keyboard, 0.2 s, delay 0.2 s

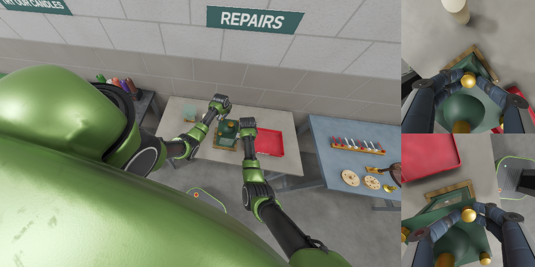R 260 817 427, -3 100 -7, -37 -7 -93, 19, tips 0 -20 145, 12 16 146, -12 17 146. L 156 817 568, -6 100 -5, 79 8 61, 20, tips 0 21 145, 12 -16 146, -12 -16 146. Base. Camera 1018, 0 88 48, 100 0 0

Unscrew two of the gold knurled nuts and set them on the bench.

R> r1 e24 z4 L> r2 e24 z6 index 0 -2 0 middle 0 -3 0
